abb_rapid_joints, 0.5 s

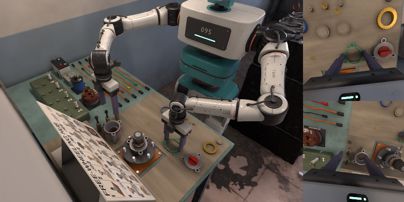R joints 83 37 -84 80 84 -90 46, 543 -220 945, 0 0 -100, 5 100 0, 85. L joints 74 25 -96 95 74 -78 66, 434 82 826, 0 0 -100, 10 99 0, 77. Torso joints 408. Base. Camera 919 358 1602, -56 -47 -68, -65 76 1
T_ROB_R: MoveAbsJ [83.2,36.7,-84.5,79.9,84.3,-90.4,46.0], vmax, fine, tool0;
T_ROB_R: g_MoveTo 84.9;
T_ROB_L: MoveAbsJ [74.0,25.2,-96.4,94.9,74.2,-78.4,66.4], vmax, fine, tool0;
T_ROB_L: g_MoveTo 76.8;
Set_torso [408.2];
Set_base [0.0,0.0,0.0];

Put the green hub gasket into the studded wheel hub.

T_ROB_L: MoveAbsJ [76.7,25.7,-94.2,97.0,76.8,-81.8,66.9], vmax, fine, tool0;
T_ROB_L: g_MoveTo 67.8;
